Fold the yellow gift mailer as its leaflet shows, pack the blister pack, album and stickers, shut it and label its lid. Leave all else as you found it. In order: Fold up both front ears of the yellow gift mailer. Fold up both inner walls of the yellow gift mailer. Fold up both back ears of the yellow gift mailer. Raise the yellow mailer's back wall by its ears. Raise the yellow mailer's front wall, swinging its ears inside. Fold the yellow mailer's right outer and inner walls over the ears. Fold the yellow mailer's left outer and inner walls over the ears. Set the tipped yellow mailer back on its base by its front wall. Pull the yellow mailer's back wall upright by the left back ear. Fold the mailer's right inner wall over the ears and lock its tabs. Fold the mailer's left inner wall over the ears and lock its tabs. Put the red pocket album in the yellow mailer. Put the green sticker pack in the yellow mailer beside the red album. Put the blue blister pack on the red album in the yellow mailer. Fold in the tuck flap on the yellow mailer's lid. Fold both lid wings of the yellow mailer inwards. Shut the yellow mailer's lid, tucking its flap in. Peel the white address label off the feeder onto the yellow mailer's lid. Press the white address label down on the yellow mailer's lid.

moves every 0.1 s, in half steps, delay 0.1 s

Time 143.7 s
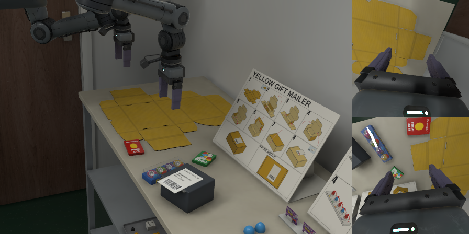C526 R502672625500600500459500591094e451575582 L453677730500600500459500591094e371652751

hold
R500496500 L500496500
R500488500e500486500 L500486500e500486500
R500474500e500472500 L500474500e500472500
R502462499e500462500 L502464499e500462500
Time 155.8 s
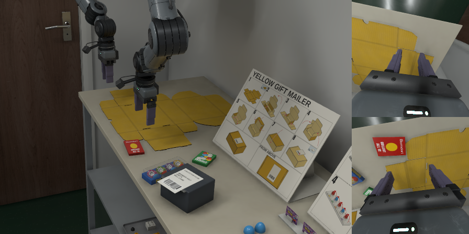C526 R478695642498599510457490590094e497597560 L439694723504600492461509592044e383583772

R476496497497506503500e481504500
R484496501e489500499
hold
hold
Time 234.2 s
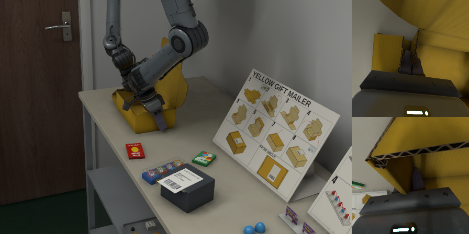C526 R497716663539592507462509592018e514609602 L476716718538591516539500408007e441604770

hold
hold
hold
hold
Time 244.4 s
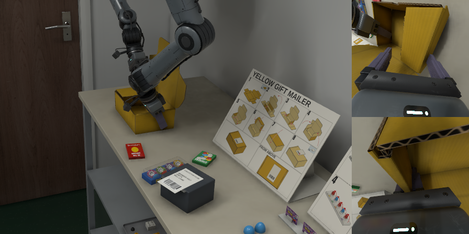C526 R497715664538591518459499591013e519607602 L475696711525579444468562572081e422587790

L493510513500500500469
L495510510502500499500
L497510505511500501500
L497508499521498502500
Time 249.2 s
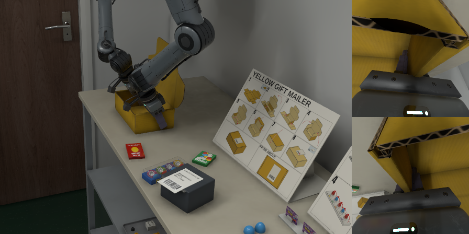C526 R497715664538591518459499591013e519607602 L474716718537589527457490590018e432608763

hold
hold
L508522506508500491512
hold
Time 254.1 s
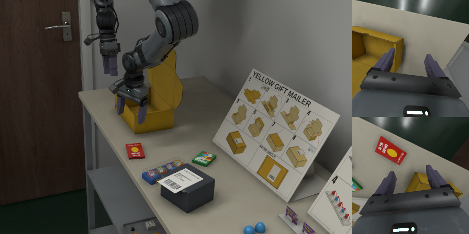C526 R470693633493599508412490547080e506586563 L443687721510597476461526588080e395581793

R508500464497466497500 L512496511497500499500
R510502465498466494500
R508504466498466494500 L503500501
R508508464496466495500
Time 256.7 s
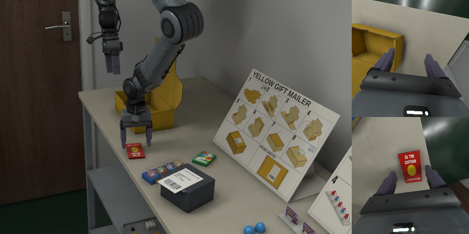C526 R475716620500600500403500477069e507592572 L445686723511596475461527588080e395580793

hold
hold
R500500500500500500482
R500500500
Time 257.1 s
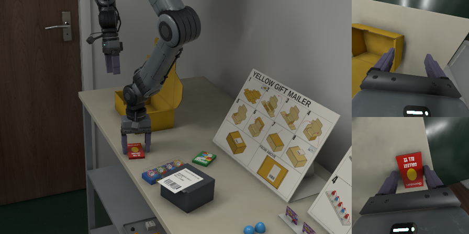C526 R475718620500600500403500478062e507593573 L445686723511596475461527588080e395580793

hold
hold
R500498500500500500496
R500490500e508494500
R500476500
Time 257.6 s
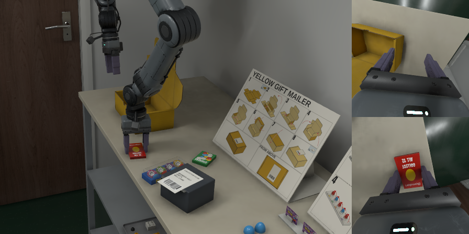C526 R475717620500600500403500478054e507592573 L445686723511596475461527588080e395580793

R502442499
R499418498
R501442497
hold
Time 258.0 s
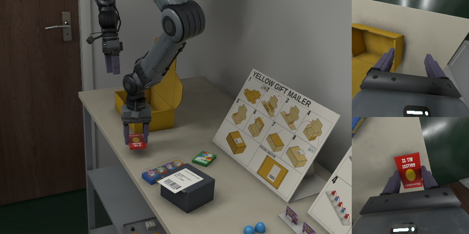C526 R475705620500600500403500478054e510585566 L445686723511596475461527588080e395580793

hold
hold
hold
hold
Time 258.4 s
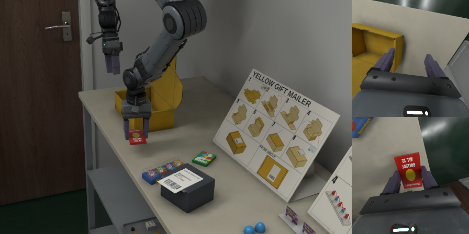C526 R475704620500600500403500477054e510585566 L445686723511596475461527588080e395580793

R500464525500496500500
R497432551500494500500e517492507
R498444574500492500500e516512531
R498472589500492500500e507538555
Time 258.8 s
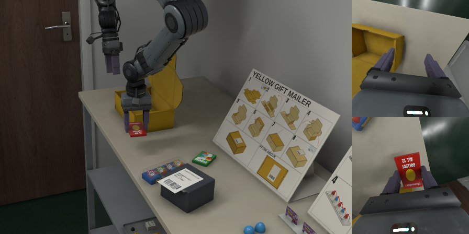C526 R475695627500600500403500474054e512586569 L445686723511596475461527588080e395580793

R495490598500492500500e499552571
R496498602500492500500e492556582
R497500604498492501500e488552588
R496498602498492501500e484548591
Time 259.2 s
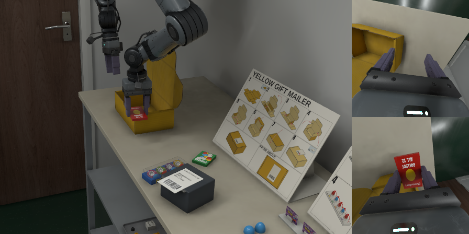C526 R474693651500600500405500468054e511597586 L445686723511596475461527588080e395580793

R496498602500492500500e482540591
R496500600500492500500e483534593
R496500602500492500500
R499500603500492500500
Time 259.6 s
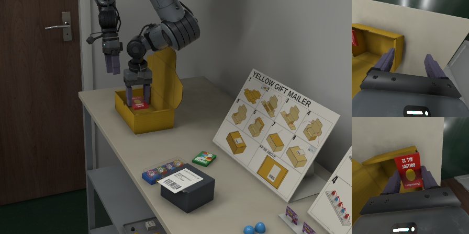C526 R473693674500600500408500462054e507605607 L445686723511596475461527588080e395580793

R502502600
R504510593
R500538567
R493570538
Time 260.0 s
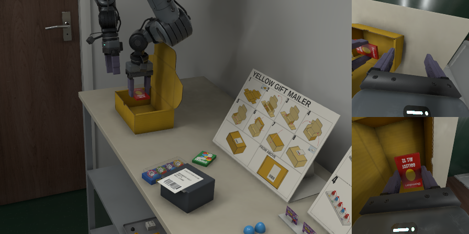C526 R473697693500600499408499460054e502606625 L445686723511596475461527588080e395580793

R494590514
R499592504
R502568499e486500523
R501540497502500499513
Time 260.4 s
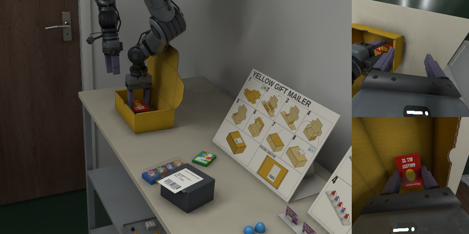C526 R472714695500600499408499460054e497607633 L445686723511596475461527588080e395580793

R501518497
R499506498
hold
hold
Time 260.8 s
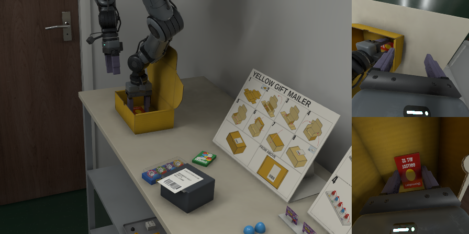C526 R472717695500600500408500460067e497607633 L445686723511596475461527588080e395580793

hold
R500492500
R500458500
R500420500
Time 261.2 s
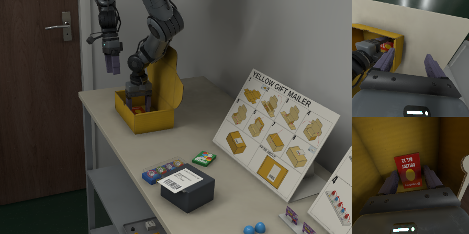C526 R472716695500600500408500460067e498607632 L445686723511596475461527588080e395580793

R502404499
R504406492500502500500e515498474
R515438462500510500500e519498452
R531472425498520501503
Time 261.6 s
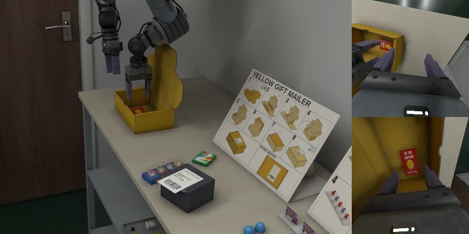C526 R473696694500600501408500461067e503606623 L445686723511596475461527588080e395580793

R539490404498524501500
R541494403500524500500
R539498404500524500500
R540500406498524501504
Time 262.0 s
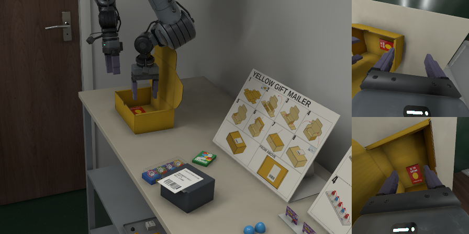C526 R481693674500600501402500478067e507603601 L445686723511596475461527588080e395580793

R542500407498524501500e516466411
R543500409500524500500e516458411
R547500408500526500500e510454411
R547502408500524500500e505454417
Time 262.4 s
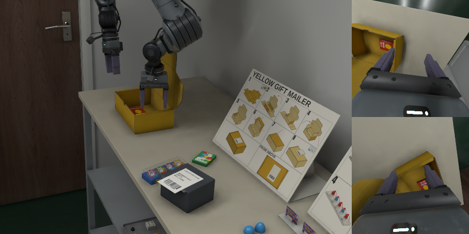C526 R491693654500600500400500497071e510595581 L445686723511596475461527588080e395580793

R548508412500524500500e501454424
R551514415500524500503e498456434
R552520419500524500500e495458445
R555526420500524500500e494464454
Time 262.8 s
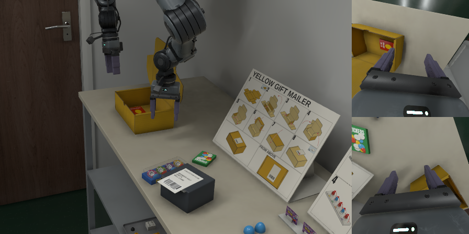C526 R503696632500600500402500518072e510585566 L445686723511596475461527588080e395580793

R559524421500524500500e496466461
R563518421500524500500
R570512428500524500500
R574510435500526500500
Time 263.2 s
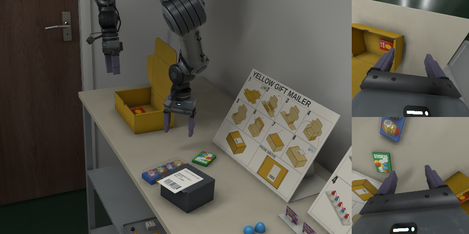C526 R515700617500600500406500533074e509579559 L445686723511596475461527588080e395580793

R584510448499526498500
R585508463499522498503
R553504483502512499500
R517502495500504500500
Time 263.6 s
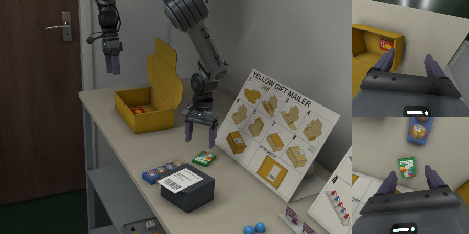C526 R533702607500600500413500549074e511577559 L445686723511596475461527588080e395580793

hold
R499500503500500500500
R500500500
hold
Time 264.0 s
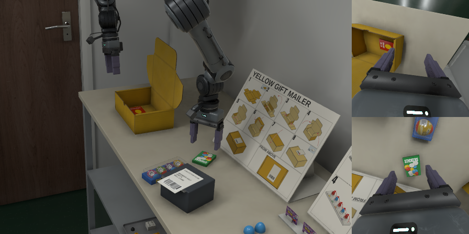C526 R533702607500600500413500550077e511577560 L445686723511596475461527588080e395580793

hold
hold
R504536511500500500492
R505572522
R500576521
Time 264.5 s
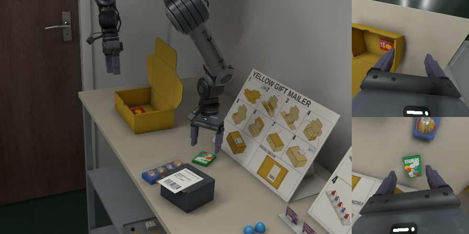C526 R534712610499600500413499550077e511583565 L445686723511596475461527588080e395580793

R502560506
R501534497
hold
hold
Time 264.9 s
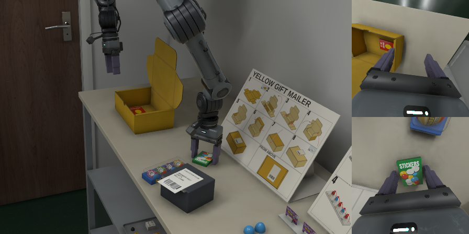C526 R534718610500600500413500550069e510589571 L445686723511596475461527588080e395580793

R502498499500500500481
R500500500
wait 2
R500498500500500500496
R500490500e506490494
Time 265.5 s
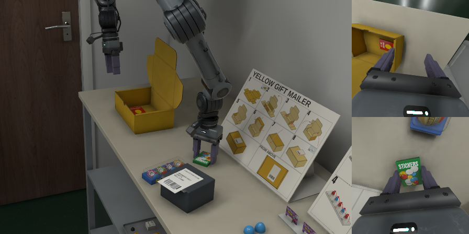C526 R534718610500600500413500550054e510588570 L445686723511596475461527588080e395580793

R500476500e508482485
R502444499e508464466
R499418498
R502440499
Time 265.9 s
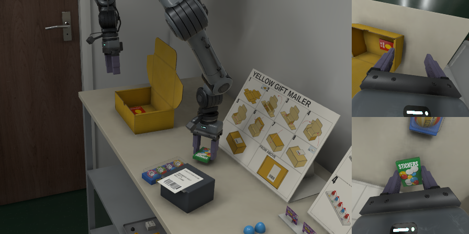C526 R534709610500600500413500550054e512581564 L445686723511596475461527588080e395580793

R500480500500500500500
hold
hold
hold
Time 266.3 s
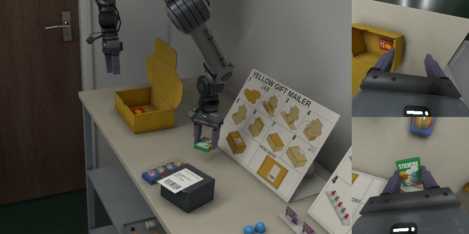C526 R534704610500600500413500550054e512580562 L445686723511596475461527588080e395580793

hold
R456492507500512500500
R413482517500524500500
R399480534500528500500
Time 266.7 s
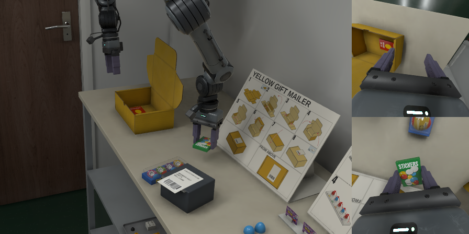C526 R525702611500600500418500558054e509579559 L445686723511596475461527588080e395580793

R412480553500528500500
R423482570500526500500
R429480581501526502500e492534528
R439476586500528500500e494538535
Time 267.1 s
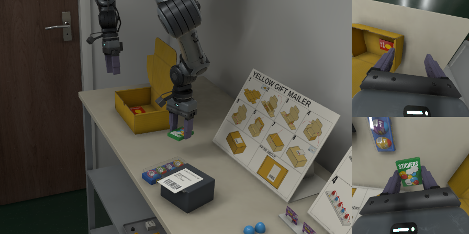C526 R507698626500600500432500573054e506584561 L445686723511596475461527588080e395580793

R448472588500528500500e490546543
R449480591500526500500e487554552
R452488595500526500500e483558566
R458494599500522500500e478560578
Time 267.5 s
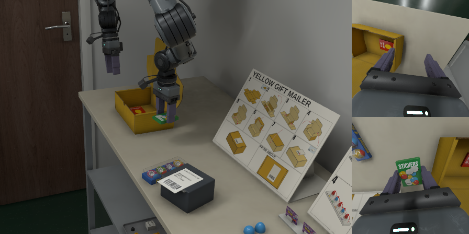C526 R497694643500600500446500584054e503596573 L445686723511596475461527588080e395580793

R461498602500516500500e476558585
R463502602500514500500e474552590
R465506597500512500500e473544588
R473536574e487528571
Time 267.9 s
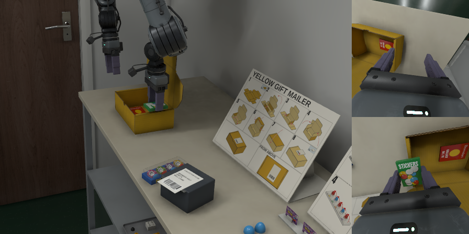C526 R487694668500600500459500591054e497607592 L445686723511596475461527588080e395580793

R481570546500502500500e500512554
R490592520e505504542
R500596506e505504536
R504572499
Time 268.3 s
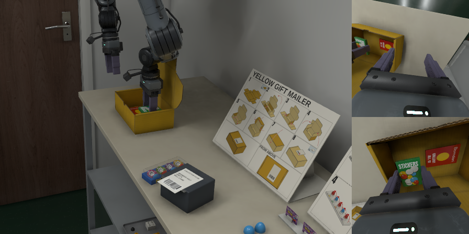C526 R484712674500600499460501592054e497609603 L445686723511596475461527588080e395580793

R505540496502500499513
R501518497
hold
hold
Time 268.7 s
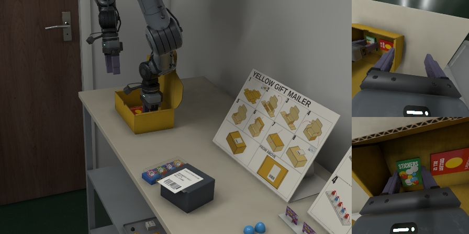C526 R484717674500600500460500592055e496610605 L445686723511596475461527588080e395580793

hold
hold
R499494498
R500458500
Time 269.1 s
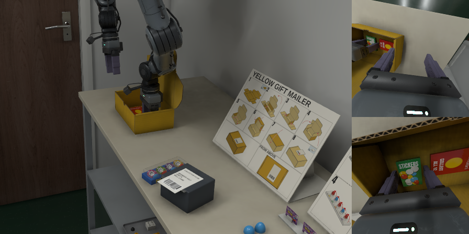C526 R484717674500600500460500592067e497610605 L445686723511596475461527588080e395580793

R500418500e502494468
R499400498e496496468
R501404491e489500470
R509436455498496501500e497490451
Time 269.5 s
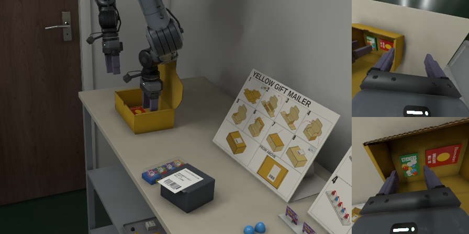C526 R484700674500600501460500592067e496609597 L445686723511596475461527588080e395580793

R515470416498492501503
R519490393498492501500
R517498394500492500504
R516500398500490500500
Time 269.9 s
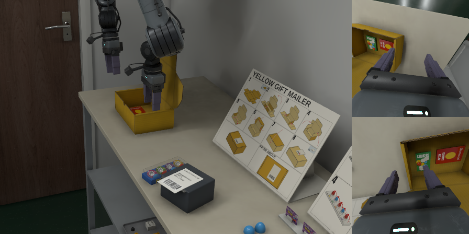C526 R488693656500600500455500590067e499601578 L445686723511596475461527588080e395580793

R518502398500490500500e519440419
R518506398500492500500e516436424
R518510398500492500500
R516506398500492500500
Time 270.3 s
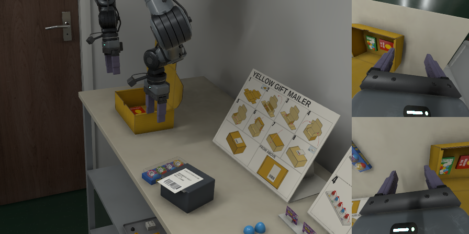C526 R492694633500600500449500586071e502587561 L445686723511596475461527588080e395580793

R516502398500492500503
R518500396500492500500
R518498396500492500504
R518498398500490500500
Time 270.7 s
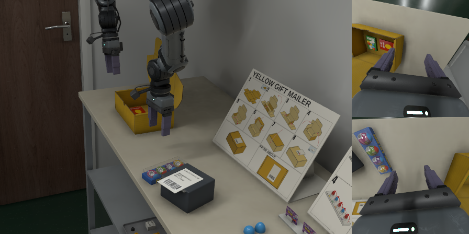C526 R496694608500600500443500582073e501573549 L445686723511596475461527588080e395580793

R518498398500490500503
R518500398500492500500
R516500403500492500500
R509498443
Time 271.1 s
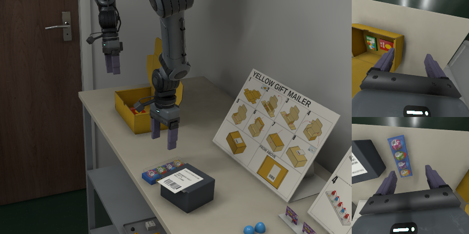C526 R500694586500600500437500578076e500561542 L445686723511596475461527588080e395580793

R503498482
hold
hold
hold
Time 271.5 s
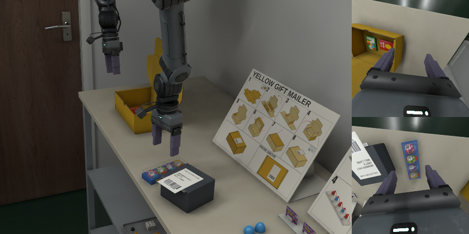C526 R501694583500600500437500578076e499559541 L445686723511596475461527588080e395580793

R500532508500500500491
R500566515e502558527
R498580515e500568534
R501580504e496564535
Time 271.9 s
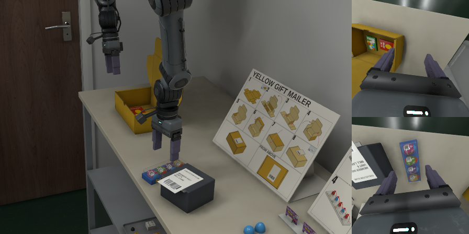C526 R501703585500600500437500578074e499570546 L445686723511596475461527588080e395580793

R499570498
R500554500
R500528500
R499508498
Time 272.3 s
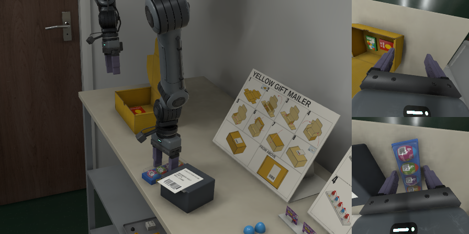C526 R501717586500600500437500578067e498579551 L445686723511596475461527588080e395580793

hold
R500500500500500500482
hold
hold
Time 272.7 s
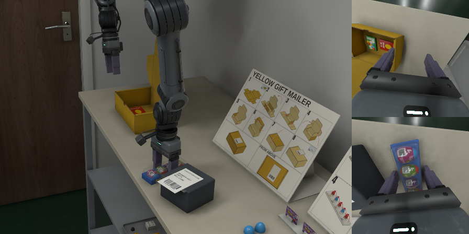C526 R501718585500600500437500578067e498579552 L445686723511596475461527588080e395580793

hold
hold
hold
R500498500
R500490500500500500496
